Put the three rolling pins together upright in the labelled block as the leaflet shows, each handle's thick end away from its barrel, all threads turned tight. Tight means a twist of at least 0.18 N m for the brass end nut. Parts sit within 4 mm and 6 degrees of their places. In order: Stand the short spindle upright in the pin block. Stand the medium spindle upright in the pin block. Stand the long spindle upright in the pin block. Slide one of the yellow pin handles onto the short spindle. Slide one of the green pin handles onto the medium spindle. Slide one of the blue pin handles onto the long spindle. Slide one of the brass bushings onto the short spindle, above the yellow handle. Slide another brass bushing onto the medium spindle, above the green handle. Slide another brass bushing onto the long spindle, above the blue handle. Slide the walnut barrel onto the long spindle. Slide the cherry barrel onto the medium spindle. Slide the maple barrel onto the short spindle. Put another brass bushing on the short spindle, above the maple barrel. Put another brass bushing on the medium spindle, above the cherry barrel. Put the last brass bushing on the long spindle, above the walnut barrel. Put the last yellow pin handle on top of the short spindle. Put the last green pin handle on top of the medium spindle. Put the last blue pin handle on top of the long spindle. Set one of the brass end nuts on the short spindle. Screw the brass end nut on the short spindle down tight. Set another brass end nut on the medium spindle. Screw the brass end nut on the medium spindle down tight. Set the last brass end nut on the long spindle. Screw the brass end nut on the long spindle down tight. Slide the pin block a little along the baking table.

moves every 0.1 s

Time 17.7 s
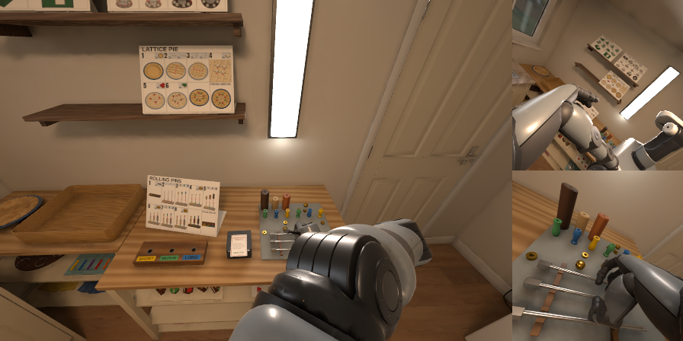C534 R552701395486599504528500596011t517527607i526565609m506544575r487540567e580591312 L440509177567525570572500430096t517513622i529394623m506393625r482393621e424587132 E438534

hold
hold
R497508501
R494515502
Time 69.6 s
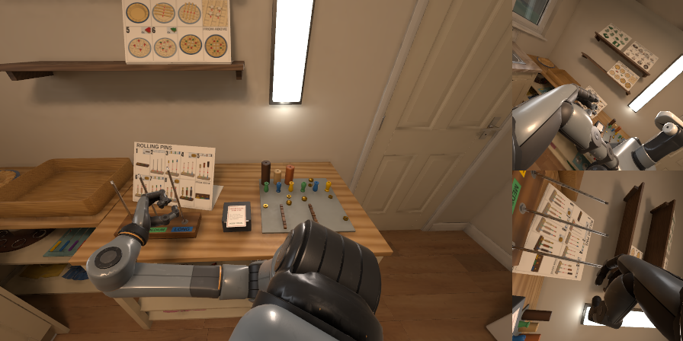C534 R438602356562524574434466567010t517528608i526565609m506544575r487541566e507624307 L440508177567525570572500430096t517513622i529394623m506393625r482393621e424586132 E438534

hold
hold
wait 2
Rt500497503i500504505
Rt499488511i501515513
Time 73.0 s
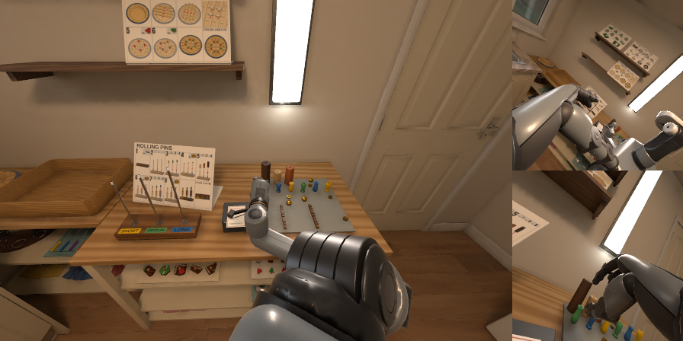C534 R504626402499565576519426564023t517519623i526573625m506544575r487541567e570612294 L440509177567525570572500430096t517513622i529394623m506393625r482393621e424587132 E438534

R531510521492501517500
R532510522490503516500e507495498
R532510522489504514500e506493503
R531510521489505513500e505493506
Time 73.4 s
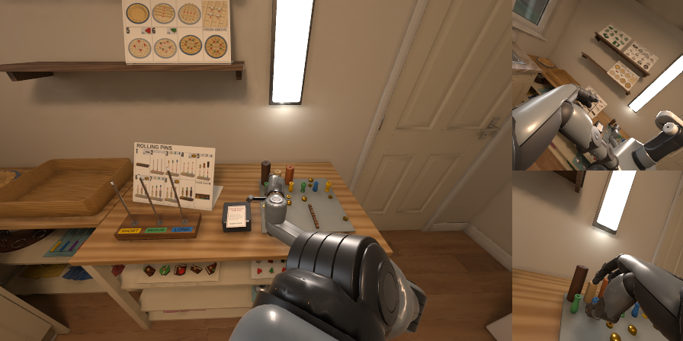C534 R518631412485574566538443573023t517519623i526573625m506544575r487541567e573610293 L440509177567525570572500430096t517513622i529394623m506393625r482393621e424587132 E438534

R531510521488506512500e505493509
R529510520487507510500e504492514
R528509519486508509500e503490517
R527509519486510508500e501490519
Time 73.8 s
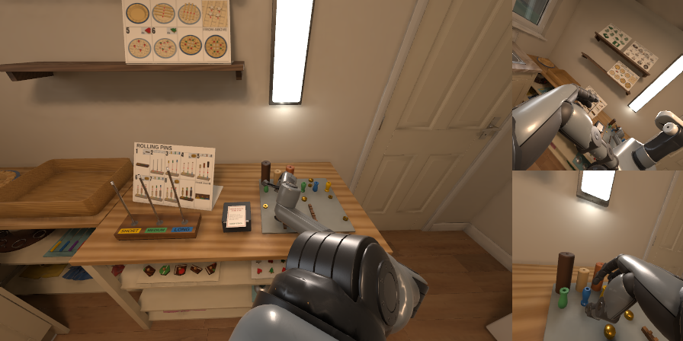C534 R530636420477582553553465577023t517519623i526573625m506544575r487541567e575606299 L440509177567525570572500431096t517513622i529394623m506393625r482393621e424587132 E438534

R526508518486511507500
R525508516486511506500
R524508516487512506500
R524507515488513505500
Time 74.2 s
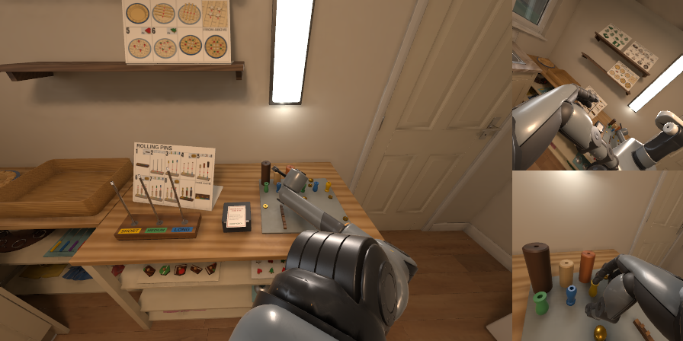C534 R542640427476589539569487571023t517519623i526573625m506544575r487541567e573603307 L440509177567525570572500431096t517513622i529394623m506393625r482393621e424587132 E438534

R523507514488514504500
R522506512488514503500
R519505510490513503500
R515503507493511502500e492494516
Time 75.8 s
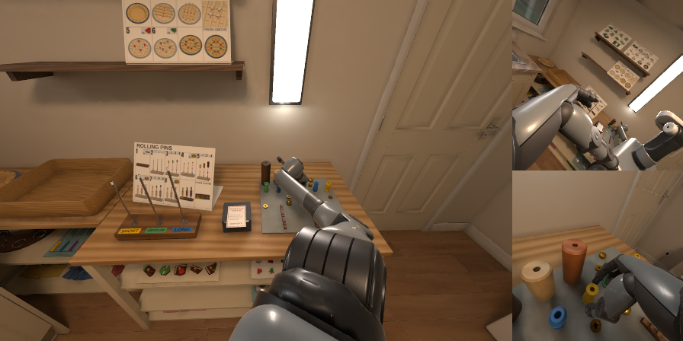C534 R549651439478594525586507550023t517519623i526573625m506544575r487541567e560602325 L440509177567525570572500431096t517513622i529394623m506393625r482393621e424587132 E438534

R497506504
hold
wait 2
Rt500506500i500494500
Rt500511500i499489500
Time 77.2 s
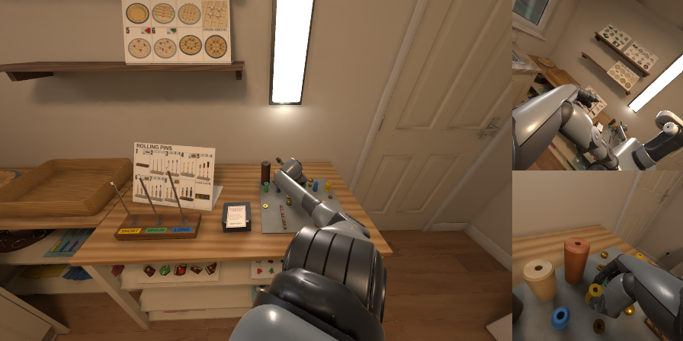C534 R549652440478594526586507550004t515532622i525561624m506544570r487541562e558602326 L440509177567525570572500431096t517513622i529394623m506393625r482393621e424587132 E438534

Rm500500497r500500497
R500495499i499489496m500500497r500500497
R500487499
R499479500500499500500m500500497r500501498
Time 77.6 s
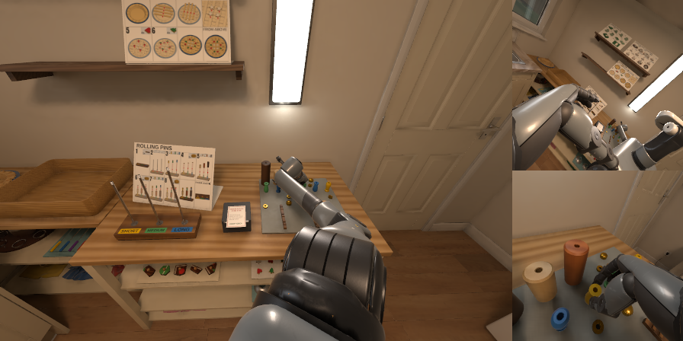C534 R549650439478594526586506550004t515532623i525561624m506544567r487541559e559601325 L440509177567525570572500430096t517513622i529394623m506393625r482393621e424587132 E438534

R498474499500497500500
R493470496500493500500t504511497i499488496m500501498e513491498
R483464492500488500500m500501498r500501499e516489496
R472463488500484500500e515491495
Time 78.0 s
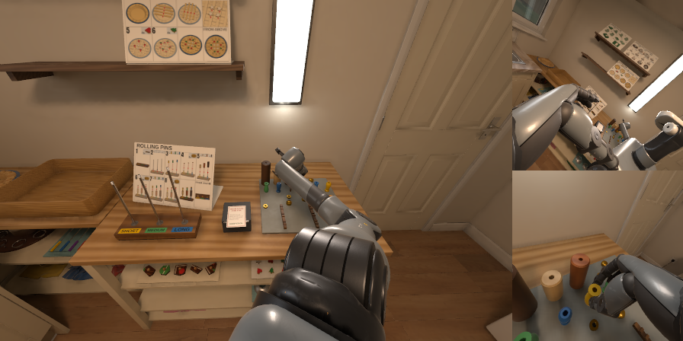C534 R545637438476594523581506559004t516532623i525560624m506545564r487542557e564598325 L440509177567525570572500430096t517513622i529394623m506393625r482393621e424587132 E438534

R464466485500482500500
R459471483499482500500
R456474484499482500500
R454476484499483500500
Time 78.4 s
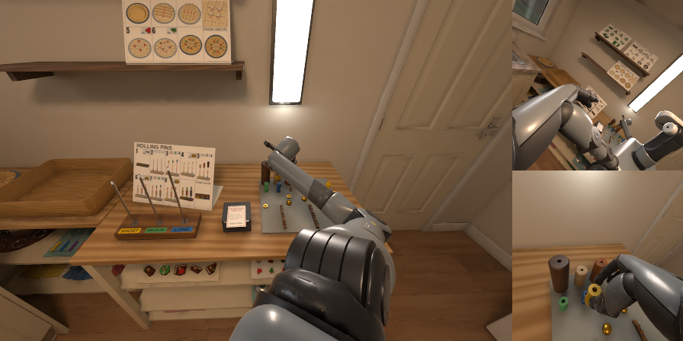C534 R528623431471594516562506578004t516532623i525560624m506545563r486542557e567595324 L440509177567525570572500430096t517513622i529394623m506393625r482393621e424586132 E438534

R453477484500484501500e498494506
R453479485500485501500e496493508
R453480486499486500500e492493512
R453480486499487500500e490493514
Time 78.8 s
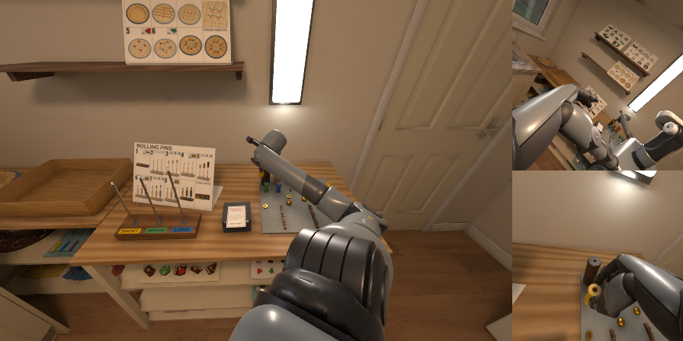C534 R506614424468594509543506590004t516532623i525560624m506545563r486542557e565593327 L440509177567525570572500430096t517513622i529394623m506393625r482393621e424587132 E438534

R452481487500488500500e488492515
R452481487500488500500
R452482488499489501500
R451481488500490501500
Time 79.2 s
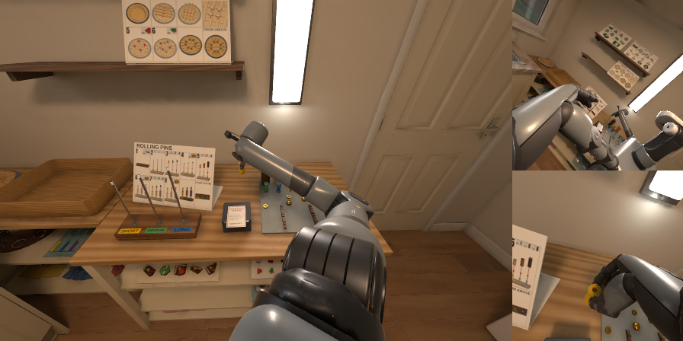C534 R485606418467594502526507596004t516532623i525560624m506545563r486542557e559589334 L440509177567525570572500431096t517513622i529394623m506393625r482393621e424587132 E438534

R451482488500492500500
R450483487500494500500
R451483487500495501500e474486518
R450483488500497501500
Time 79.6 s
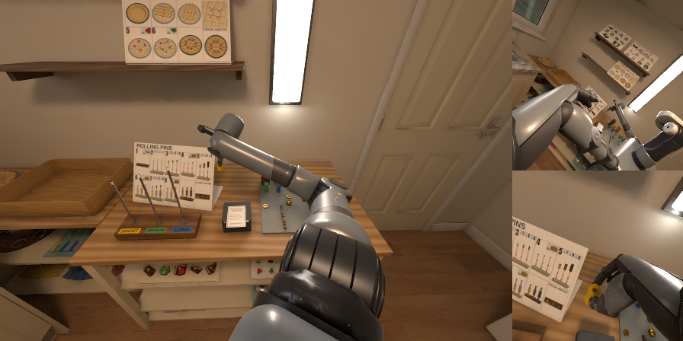C534 R463598412467594499516506599004t516532623i525560624m506545563r486542557e548584343 L440509177567525570572500431096t517513622i529394623m506393625r482393621e424587132 E438534

R451484488
R450485487
R450486486
R450487485
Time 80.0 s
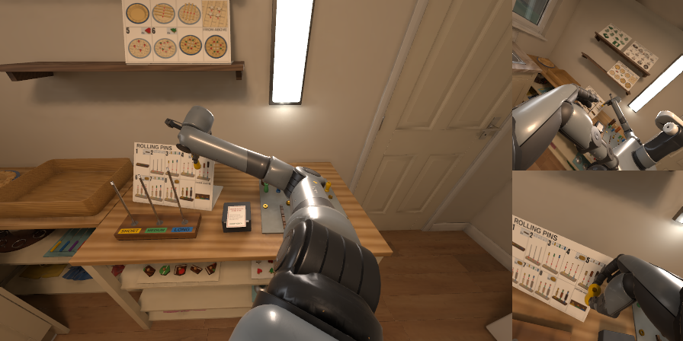C534 R441592407467594499516507599004t516532623i525560624m506545563r486542557e531580349 L440509177567525570572500431096t517513622i529394623m506393625r482393621e424587132 E438534

R450488485
R450489484
R450490483
R450492481
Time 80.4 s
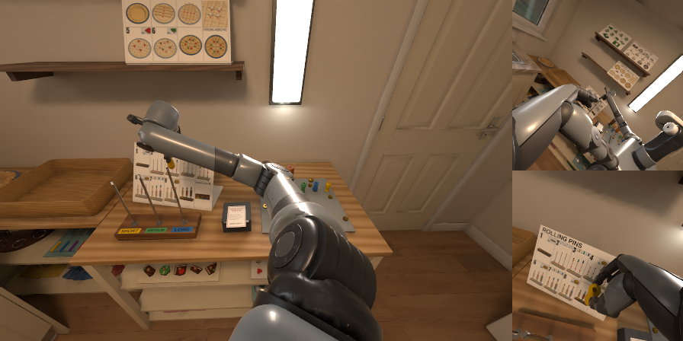C534 R419587400467594499516507599004t516532623i525560624m506545563r486542557e510578350 L440509177567525570572500431096t517513622i529394623m506393625r482393621e424587132 E438534

R451494479
R451496477
R453498476
R455500475e463492486
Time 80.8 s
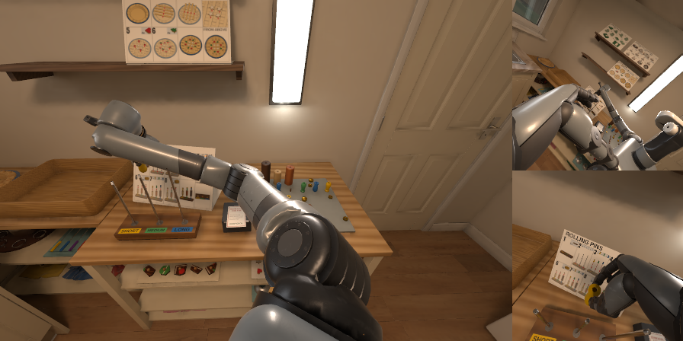C534 R397585390467594499516507599004t516532623i525560624m506545563r486542557e491575345 L440509177567525570572500431096t517513622i529394623m506393625r482393621e424587132 E438534

R458502474e466492485
R466503478e472493486
R476503483
R487502490
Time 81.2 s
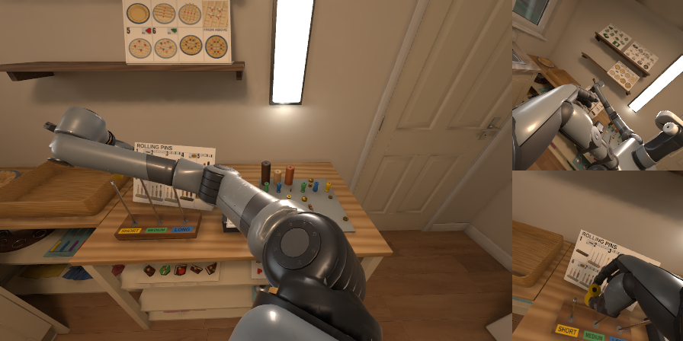C534 R382586381467594499516507599004t516532623i525560624m506545563r486542557e478572339 L440509177567525570572500431096t517513622i529394623m506393625r482393621e424587132 E438534

hold
hold
hold
R500500500
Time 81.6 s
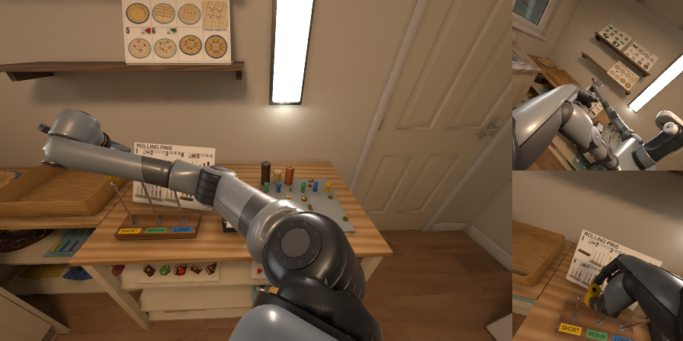C534 R381586380466594499516507599004t516532623i525560624m506545563r486542557e477572338 L440509177567525570572500431096t517513622i529394623m506393625r482393621e424587132 E438534

R496500501
R489500503501500501500
R486500504502500501500
R489502503502500501500
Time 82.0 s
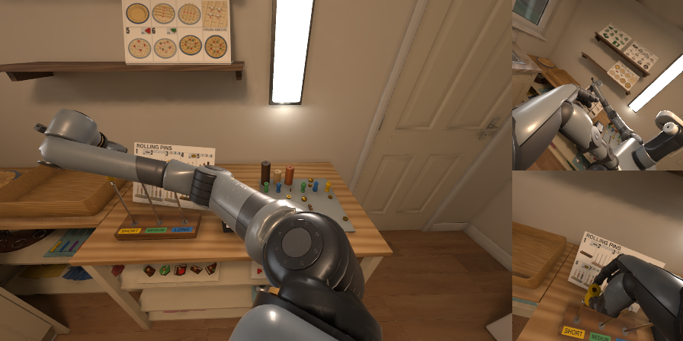C534 R377587381466594500515505599004t516532623i525560624m506545563r486542557e474571336 L440509177567525570572500431096t517513622i529394623m506393625r482393621e424587132 E438534

R493504502
R498506501
R500506500
R501506500
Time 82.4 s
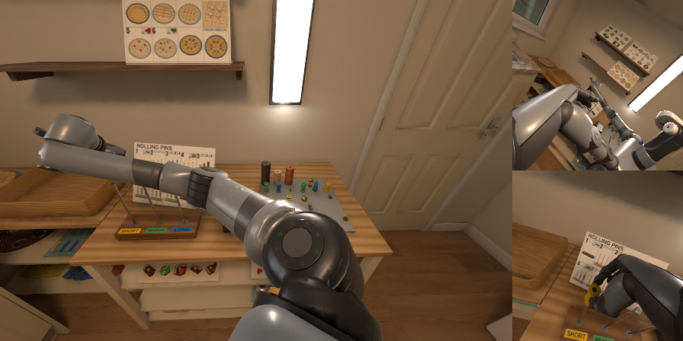C534 R375589381465594501515505599004t516532623i525560624m506545563r486542557e473571336 L440509177567525570572500431096t517513622i529394623m506393625r482393621e424587132 E438534

R500505500
R500505500
R500504500t505511497
hold
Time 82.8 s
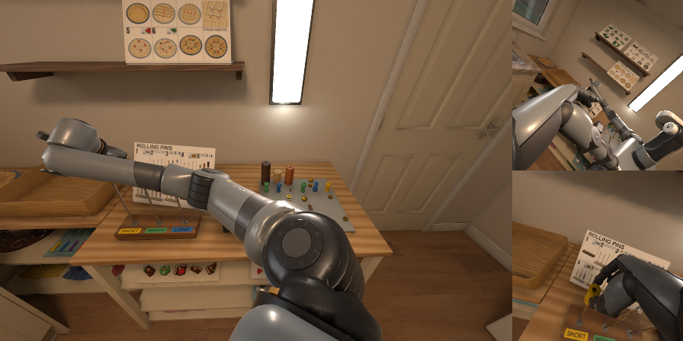C534 R375591382465594501515504599004t517532623i525560624m506545563r486542557e473572336 L440509177567525570572500431096t517513622i529394623m506393625r482393621e424587132 E438534

hold
hold
R500509500
R500519500
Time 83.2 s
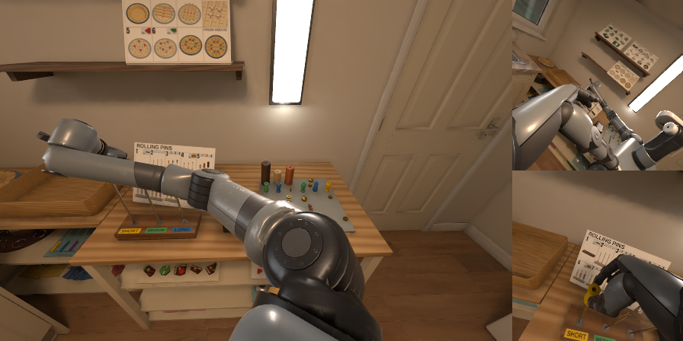C534 R375592382465594501515504599004t518532623i525560624m506545563r486542557e473573336 L440509177567525570572500431096t517513622i529394623m506393625r482393621e424587132 E438534

R500526500t502512497
R500527500
R501529500
R501528499
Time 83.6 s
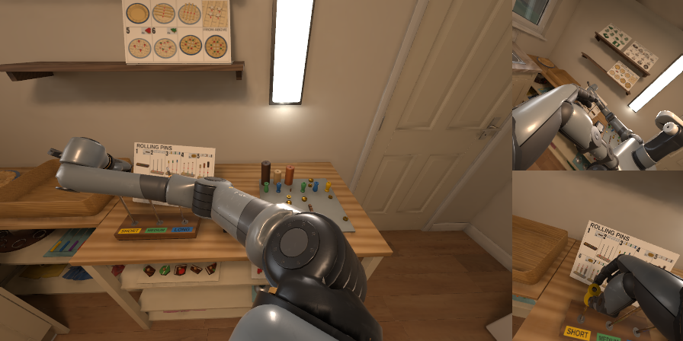C534 R375604381465594501515504599004t517532623i525560624m506545563r486542557e475579335 L440509177567525570572500431096t517513622i529394623m506393625r482393621e424587132 E438534

R500529499
R500529500e504509499
R500530500
R500528500
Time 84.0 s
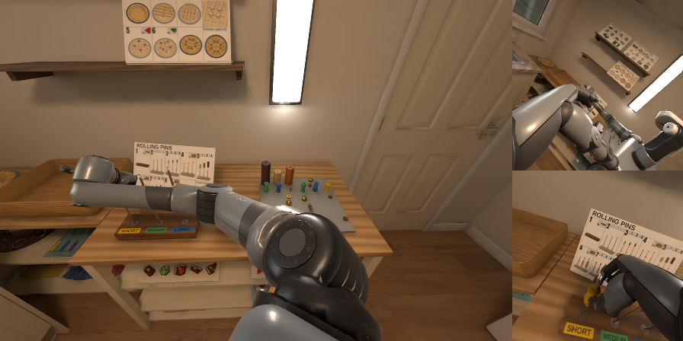C534 R375617381465594501515504599004t517532623i525560624m506545563r486542557e476583334 L440509177567525570572500431096t517513622i529394623m506393625r482393621e424587132 E438534

R500529499
R501529500
R500530500
R500529500
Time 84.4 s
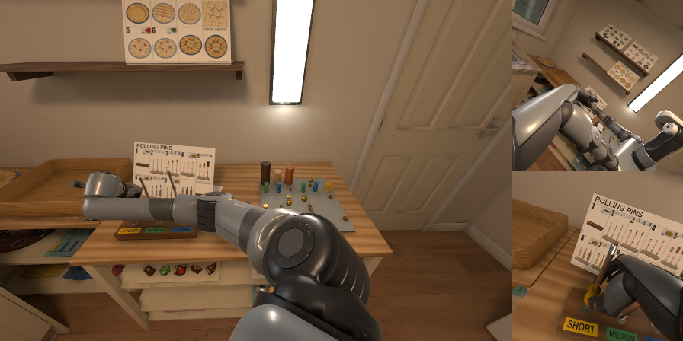C534 R375630381465594501515504599004t517532623i525560624m506545563r486542557e476587331 L440509177567525570572500431096t517513622i529394623m506393625r482393621e424587132 E438534

R500527499
R501525499
R501519500
R500513500
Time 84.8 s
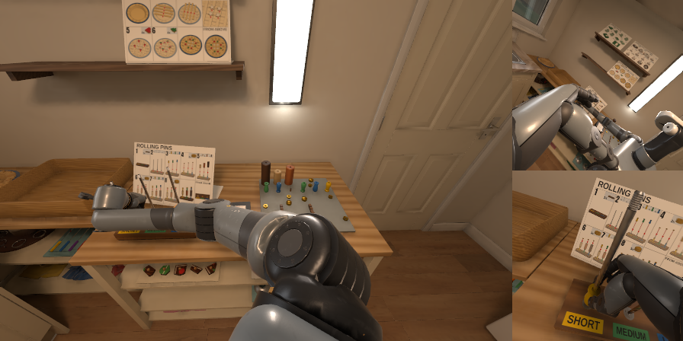C534 R375641381465594501515504599004t517532623i525560624m506545563r486542557e475591328 L440509177567525570572500431096t517513622i529394623m506393625r482393621e424587132 E438534

R500509500
R500508500
R500505500t502511497i499489496
hold
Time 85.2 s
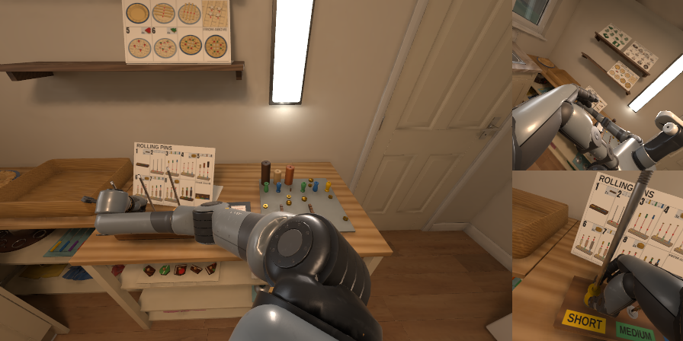C534 R375644381465594501515504599004t517532623i525560624m506545563r486542557e474591327 L440509177567525570572500431096t517513622i529394623m506393625r482393621e424587132 E438534

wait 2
Rt501506498i499494498
R500500500t501500500i500499500
R500499500t500499500i500501500
R500497500t500498500i500502500
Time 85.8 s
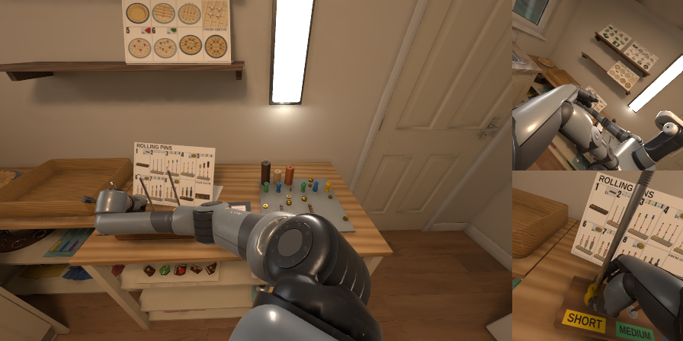C534 R375644381465594501515504599007t517530623i525562625m506545563r486542557e475591327 L440509177567525570572500430096t517513622i529394623m506393625r482393621e424587132 E438534

R500490500t500498500i500502500
R500481500t500498500i500502500e503493508
R500473500t500492500i501508500m500499504r500499504
R500467500500499500500t500491500i501509500m500498507r500499505
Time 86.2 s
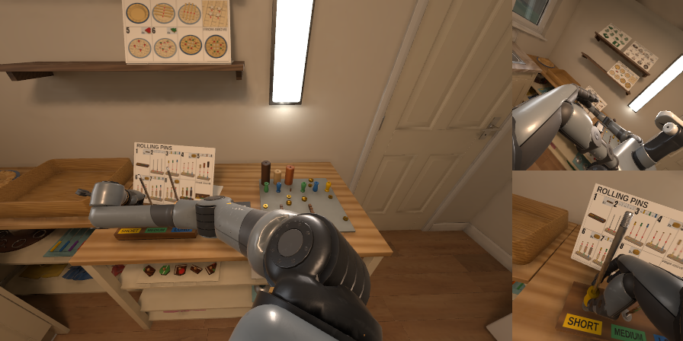C534 R375635381465594501515504599014t517525623i525568625m506544565r487542559e476589330 L440509177567525570572500430096t517513622i529394623m506393625r482393621e424587132 E438534

R501459500501497499500m500499508r500499505
R501452499502497498500m500500506r500499505
R502448499503496498500m500501505r500499505
R503447498503496498500m500500503e503481511
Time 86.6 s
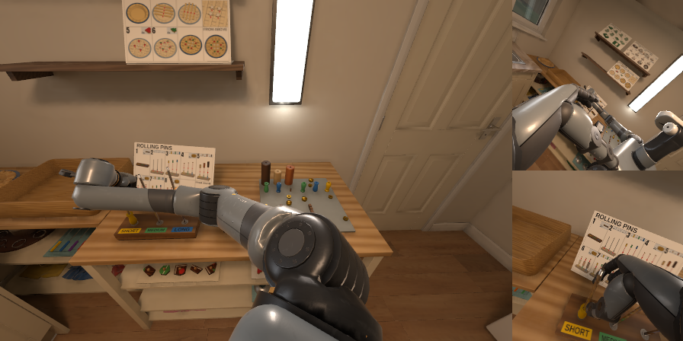C534 R376614381467594503510500600022t517520623i526573625m506544573r487540565e478584334 L440509177567525570572500430096t517513622i529394623m506393625r482393621e424587132 E438534

R505448498503496497500m500500502e503479511
R507447498504495497500
R510449499504494497500
R513449500505493497500
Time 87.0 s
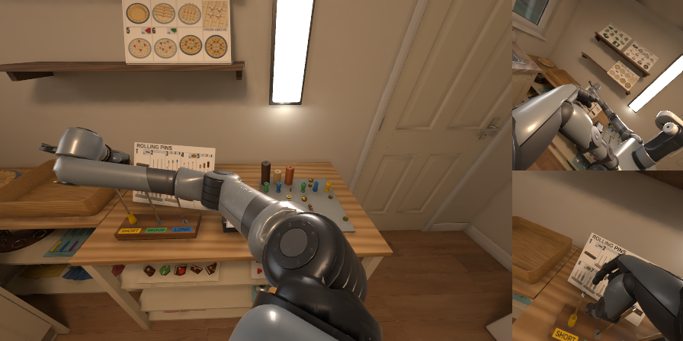C534 R380591380470595506502494600022t517520623i526573625m506544575r487540566e479576339 L440509177567525570572500430096t517513622i529394623m506393625r482393621e424587132 E438534

R518451501506493497500
R524455503507493497500
R533463508507494498500e528488518
R540473512507496498500e536493518
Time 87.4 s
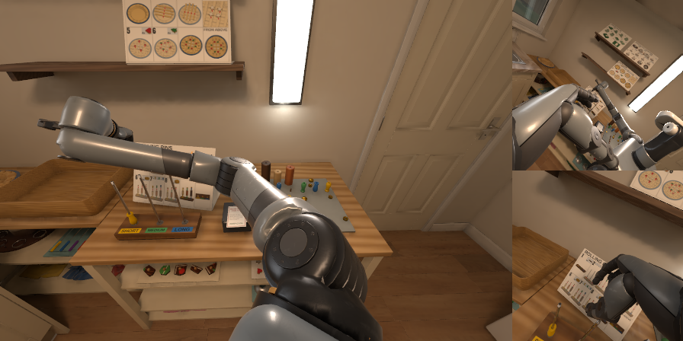C534 R392572383473595514492483598022t517520623i526573625m506544575r487540566e488570346 L440509177567524570572500430096t517513622i529394623m506393625r482393621e424587132 E438534

R545485516506499499500e540501515
R547498520504502500500e543503513
R547507522503505501500
R545513522502507502500
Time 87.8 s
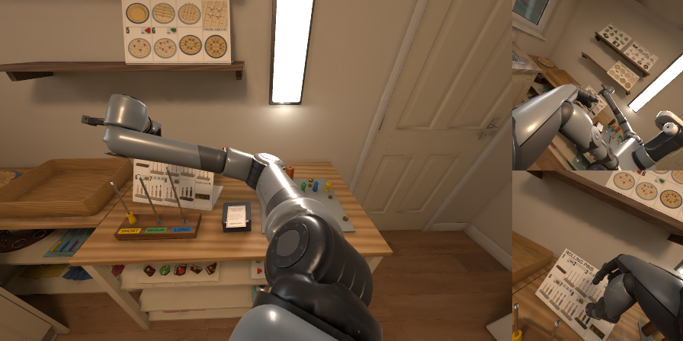C534 R412572391473594522496476597022t517520623i526573625m506544575r487540566e507571351 L440509177567525570572500430096t517513622i529394623m506393625r482393621e424587132 E438534

R543518522501510503500
R543521523500511503500
R542523523499512503500
R541525522499513503500e532503497
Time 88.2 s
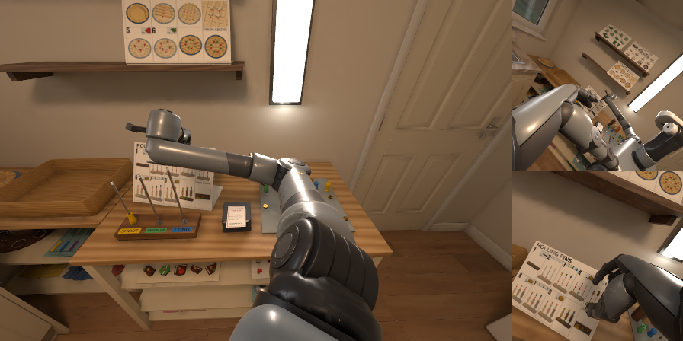C534 R431581401472592526514477596022t517520623i526573625m506544575r487540566e524575351 L440509177567525570572500430096t517513622i529394623m506393625r482393621e424587132 E438534

R540526522498514503500e529503496
R539526522498515503500e525505495
R539528522498516503500e522507494
R538529521498516503500e518507494
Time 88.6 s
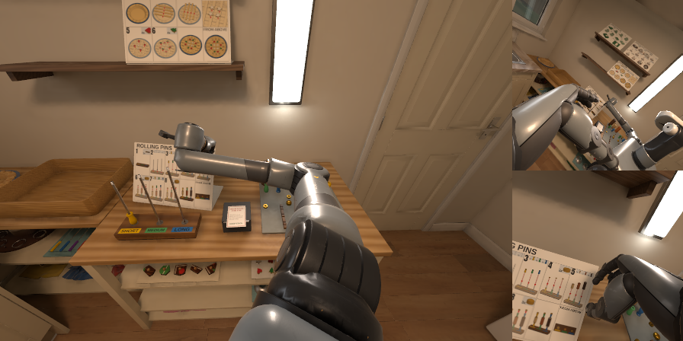C534 R449593411473592530537481591022t517520623i526573625m506544575r487540566e536577349 L440509177567525570572500430096t517513622i529394623m506393625r482393621e424587132 E438534

R538529521498516503500
R539529521497516503500
R538530520497516503500
R538530519497517503500
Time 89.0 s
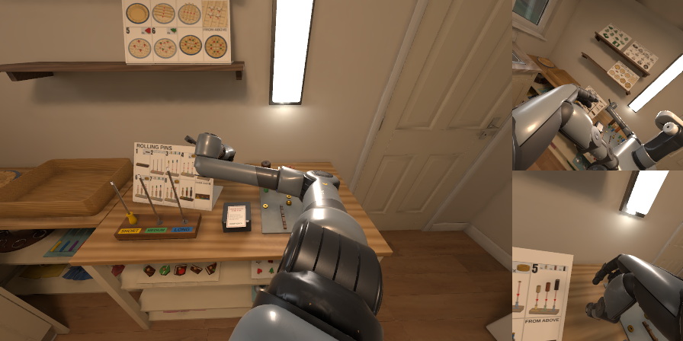C534 R466606420476592532558487580022t517520623i526573625m506544575r487540566e543581346 L440509177567525570572500430096t517513622i529394623m506393625r482393621e424587132 E438534

R538531519497517503500e509508494
R538530518497517503500
R538530517497517503500
R539531516497517503500
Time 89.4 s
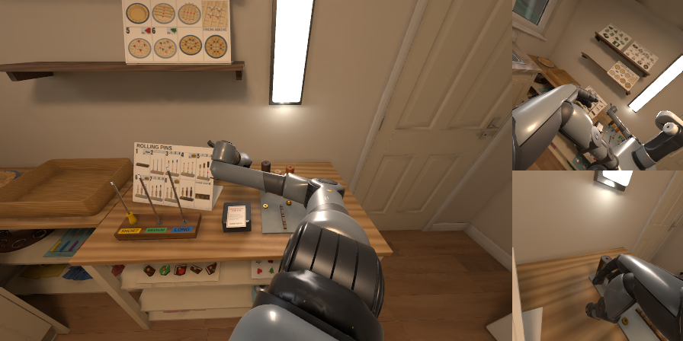C534 R483620428479592534578495563022t517520623i526573625m506544575r487540566e546585343 L440509177567525570572500431096t517513622i529394623m506393625r482393621e424587132 E438534

R539531514497518503500
R540531513496518503500
R541530511496518503500e502507496
R541529508497517502500e503506496
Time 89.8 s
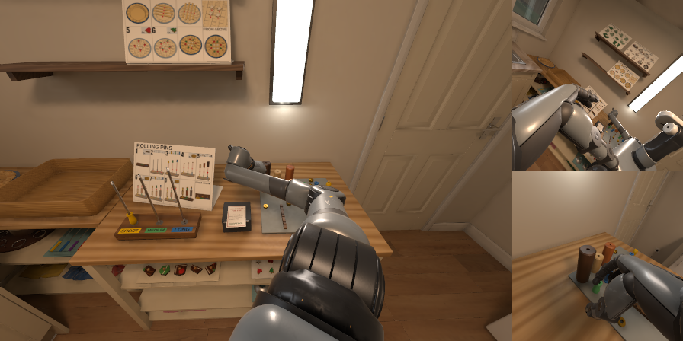C534 R501633433484593533592502540022t517520623i526573625m506544575r487540566e547589340 L440509177567525570572500431096t517513622i529394623m506393625r482393621e424586132 E438534

R540527503497517502500e503507495
R538524498497516503500
R529516495497511502500
R519509494498507501500
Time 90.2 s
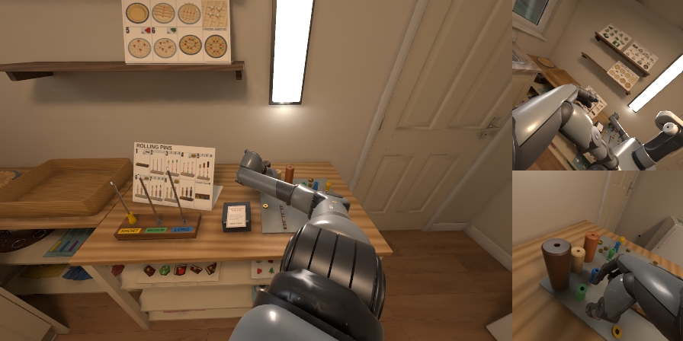C534 R516642432487594532598507520022t517520623i526573625m506544575r487540566e549593338 L440509177567525570572500430096t517513622i529394623m506393625r482393621e424587132 E438534

R509504497499504500500
R502501499
hold
hold
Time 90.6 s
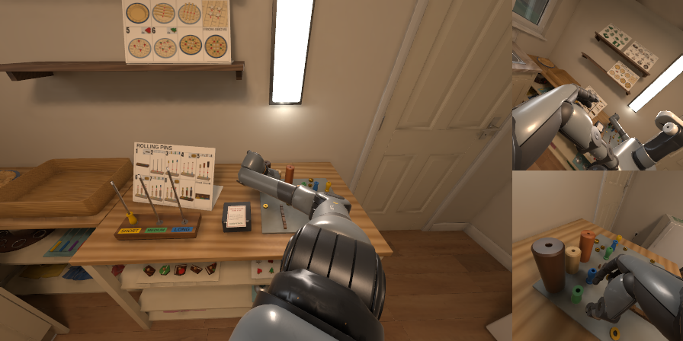C534 R517643431488594532598507518022t517520623i526573625m506544575r487540566e550593337 L440509177567525570572500431096t517513622i529394623m506393625r482393621e424587132 E438534

R498507507
R496513513
R496515513
R497514511
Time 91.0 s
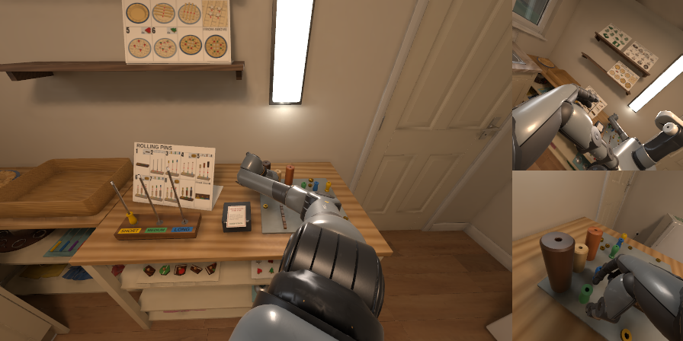C534 R516649436488594531598507518022t517520623i526573625m506544575r487540566e545594339 L440509177567525570572500431096t517513622i529394623m506393625r482393621e424587132 E438534

R497512509
R498510507
R499506504
hold
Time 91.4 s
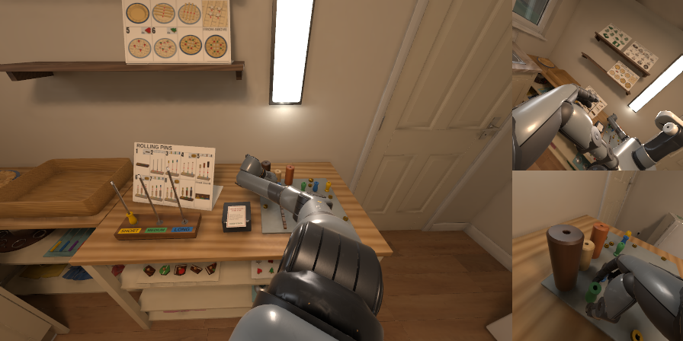C534 R515652439488594531598507518022t517520623i526573625m506544575r487540566e540595340 L440509177567525570572500431096t517513622i529394623m506393625r482393621e424587132 E438534

hold
hold
Rt500505500i499495500
Rt500511500i499489500
Rt500511500i499489500
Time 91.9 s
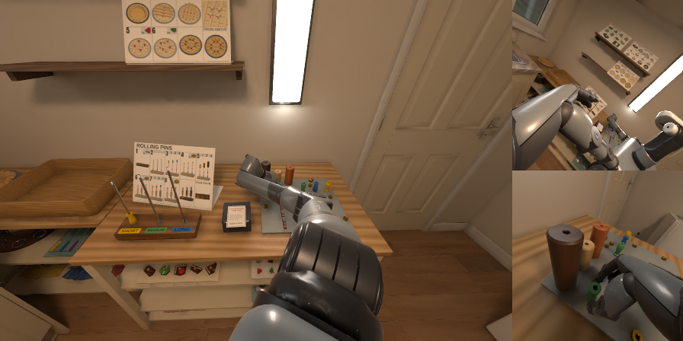C534 R515652439488594532598507518011t517527623i525565625m506544575r487540566e540595340 L440509177567525570572500431096t517513622i529394623m506393625r482393621e424587132 E438534

Rt500502500i500497499
Rt501505499i500494498m500500498r500500499
Rt501509497i499490496m500500497r500500497
Rt501511497i499489497m500500497
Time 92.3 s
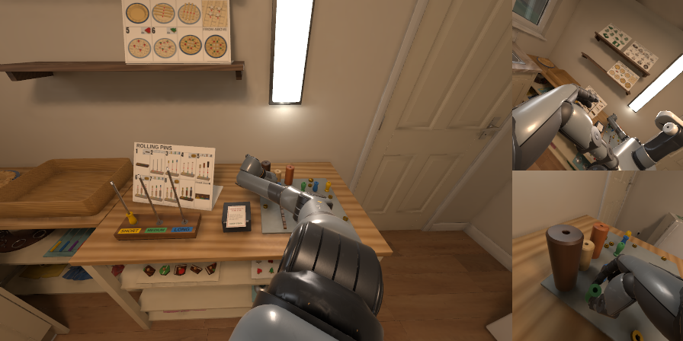C534 R515652439488594532598507518004t517532622i525562624m506544572r487540564e540595340 L440509177567525570572500431096t517513622i529394623m506393625r482393621e424587132 E438534

Rt501505499i500493498m500500497r500500497
Rm500500497r500500497
Rm500500497r500500497
Rt501506499i499492498m500500497r500500497
